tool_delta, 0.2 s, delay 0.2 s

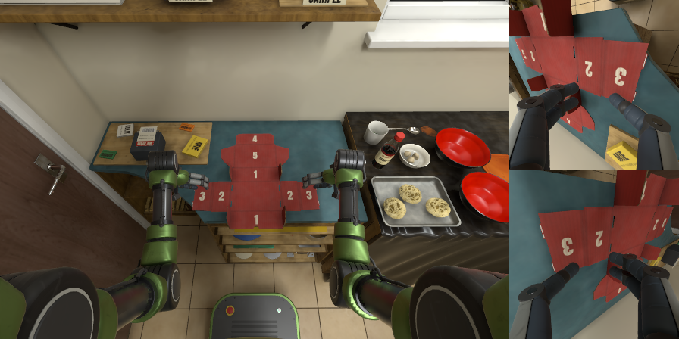R 222 817 450, -55 82 15, -83 -54 -10, 43, tips 0 -31 146, 12 29 147, -12 29 147. L -214 816 445, 55 82 15, -84 54 9, 44, tips 0 31 145, 12 -30 146, -12 -30 146. Base. Head 0 57. Camera 905, 0 84 54, 100 0 0

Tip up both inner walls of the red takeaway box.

R511475494506500500501t500500500i500500500m500500500 L512525494494500500501t500500500i500500500m500500500 B500500500
